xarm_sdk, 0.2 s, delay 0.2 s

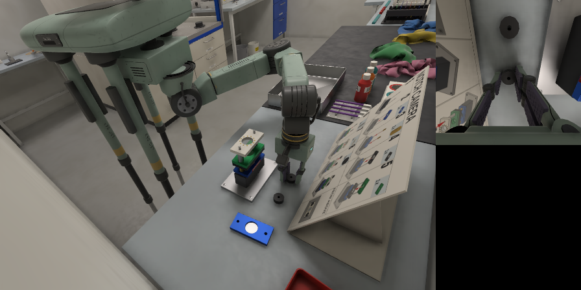R 634 -89 23, 0 0 -100, -99 14 0, 26. Base. Camera 722 -529 532, -46 62 -64, 86 48 -16
arm.set_servo_cartesian([633.8, -89.1, 23.3, -179.9, -0.1, -98.2])
arm.set_gripper_position(186)
base.move(0.0, 0.0, 0.0)

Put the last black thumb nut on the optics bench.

arm.set_servo_cartesian([633.7, -88.9, 28.3, -179.9, -0.1, -98.1])
arm.set_gripper_position(280)
base.move(-0.1, 0.0, 0.0)
